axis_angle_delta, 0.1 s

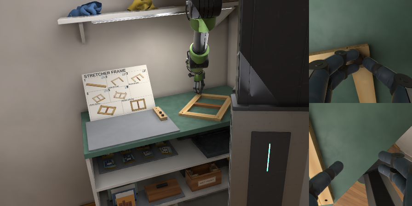R 464 10 87, -2 -7 -100, -27 -96 7, 55, tips 0 -36 145, 12 36 147, -12 36 147. L 720 281 35, 0 0 -100, 86 -51 0, 4, tips 0 12 145, 12 -11 146, -12 -8 146. Base. Camera -980 188 662, 90 22 -38, 21 -97 -9

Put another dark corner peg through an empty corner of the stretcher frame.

right position: 0.0 0.0 0.0; gripper: 5.5; thumb: 0.0 0.0 0.0; index: 0.0 0.0 0.0; middle: 0.0 0.0 0.0
left position: 0.0 0.0 0.1; gripper: 0.0; thumb: 0.0 -0.1 -0.1; index: 0.0 0.1 0.0; middle: 0.0 0.0 0.0
base: 0.0 0.0 0.0
